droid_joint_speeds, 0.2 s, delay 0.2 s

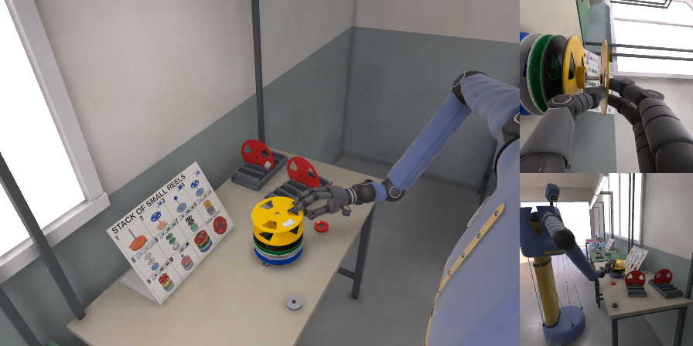R joints 62 72 -123 111 49 21 62, 643 -290 177, 63 77 6, -4 -5 100, 0, tips 0 -9 176, 15 9 177, -15 9 177. Torso joints 839. Base. Camera 208 611 1040, 45 -68 -58, -85 -52 -4

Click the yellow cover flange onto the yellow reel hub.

[0.00, 0.00, 0.00, 0.00, 0.00, 0.00, 0.00, 0.98, 0.000, -0.017, 0.002, 0.000, 0.016, 0.003, 0.000, 0.015, 0.003, 0.000, 0.000, 0.000, 0.00]
